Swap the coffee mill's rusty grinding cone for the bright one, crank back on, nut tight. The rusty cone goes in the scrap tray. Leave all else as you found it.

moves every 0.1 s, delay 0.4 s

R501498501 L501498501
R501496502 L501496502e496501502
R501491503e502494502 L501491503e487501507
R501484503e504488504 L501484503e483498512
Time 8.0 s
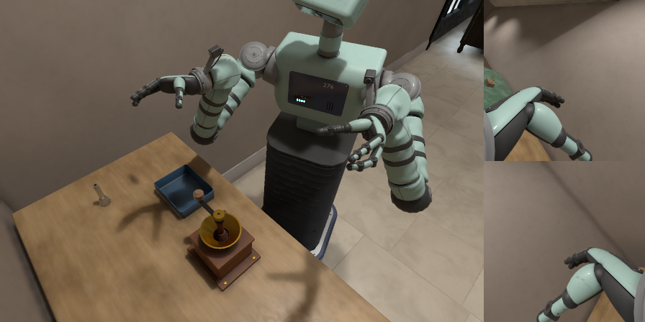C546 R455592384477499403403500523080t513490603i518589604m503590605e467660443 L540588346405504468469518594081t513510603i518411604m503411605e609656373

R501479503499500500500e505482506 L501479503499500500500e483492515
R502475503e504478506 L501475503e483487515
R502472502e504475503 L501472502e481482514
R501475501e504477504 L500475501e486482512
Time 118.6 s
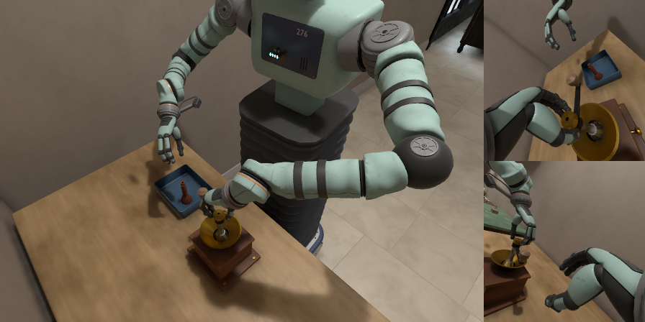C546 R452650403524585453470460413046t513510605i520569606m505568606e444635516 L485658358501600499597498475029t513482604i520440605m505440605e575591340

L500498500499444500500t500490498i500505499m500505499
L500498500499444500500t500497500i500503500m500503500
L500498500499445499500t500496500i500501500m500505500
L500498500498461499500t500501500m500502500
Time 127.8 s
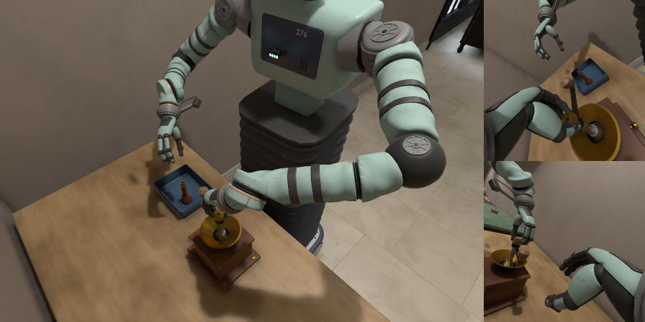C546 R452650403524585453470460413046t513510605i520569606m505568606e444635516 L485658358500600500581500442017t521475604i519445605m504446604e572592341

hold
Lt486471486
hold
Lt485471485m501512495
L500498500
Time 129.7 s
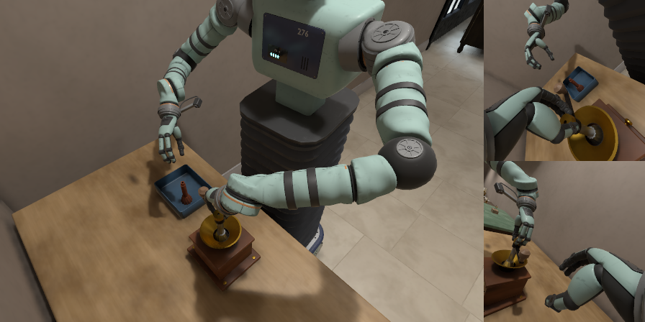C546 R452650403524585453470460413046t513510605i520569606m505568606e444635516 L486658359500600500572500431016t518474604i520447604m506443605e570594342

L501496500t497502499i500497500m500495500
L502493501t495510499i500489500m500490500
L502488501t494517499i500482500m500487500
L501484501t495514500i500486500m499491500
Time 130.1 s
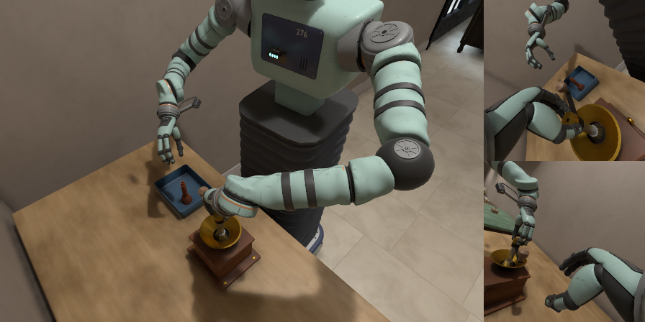C546 R451650402524585453470460413046t513510605i520569606m505568606e444635516 L484658358500600500572500430023t519479605i520443605m506442605e569594342

L502481500500499501500t498507500i500495500
L506480498501497502500t500501500
L513482494502493504500
L520485489503489507500
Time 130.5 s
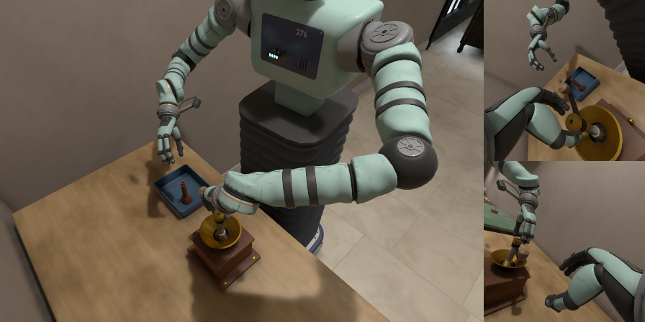C546 R451650402524585453470460413046t513510605i520569606m505568606e444635516 L485654358500600500572500430045t514489604i520431605m506432605e570593341

L529487484504485511500
L536489481505482514500
L539491479506479515500
L538492479506479514500e557497514
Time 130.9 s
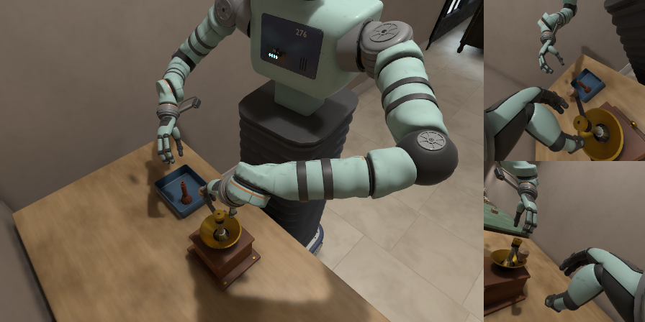C546 R451650402524585453470460413046t513510605i520569606m505568606e444635516 L488647356495600501577505436051t513493604i520429605m505429605e575589340

L534493481505481513500e548497516
L528494484504484511500e539500516
L520496489503488508500e528501513
L513497494502492505500
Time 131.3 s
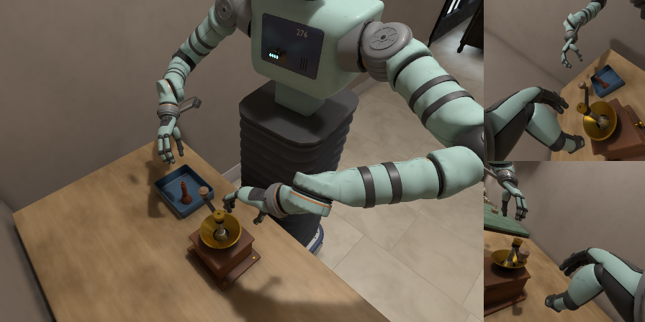C546 R452650402524585453470460413046t513510605i520569606m505568606e444635516 L502642347474596505589526462051t513493604i520429605m505429605e600588342

L506498497
L502498500500499501500
hold
hold
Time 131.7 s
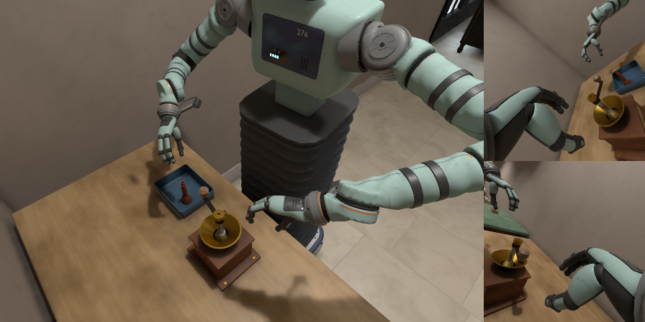C546 R452650402524585453470460413046t513510605i520569606m505568606e444635516 L513640341459591502590540483051t513493604i520429605m505429605e618587348

hold
L500499501
hold
hold
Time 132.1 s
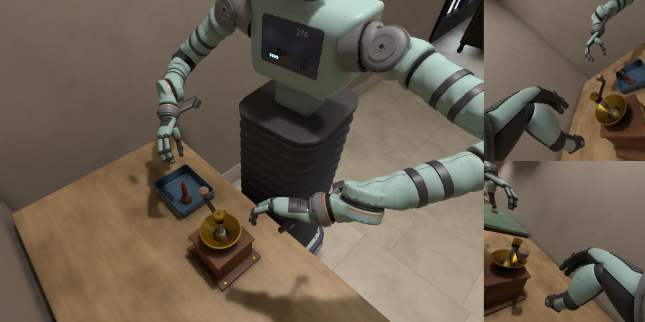C546 R452650402524585453470460413046t513510605i520569606m505568606e444635516 L514640340458591502590542485051t513493604i520429605m505429605e620588349

hold
hold
hold
hold
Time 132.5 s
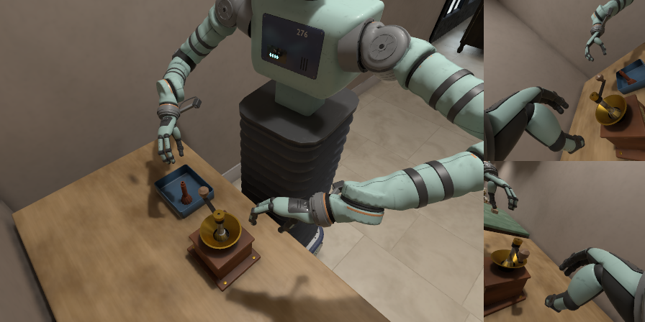C546 R452650402524585453470460413046t513510605i520569606m505568606e444635516 L514640340458591502590542485051t513493604i520429605m505429605e620588349

hold
hold
hold
hold
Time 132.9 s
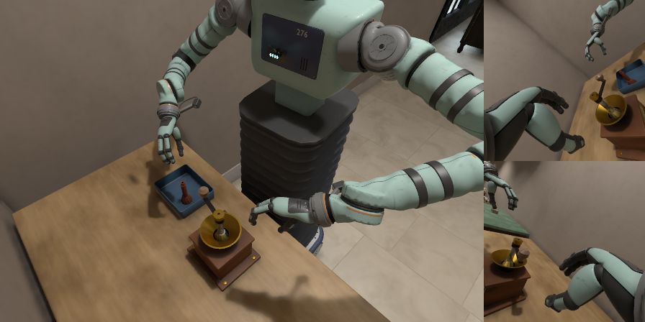C546 R452650402524585453470460413046t513510605i520569606m505568606e444635516 L514640340458591502590542485051t513493604i520429605m505429605e620588349

done
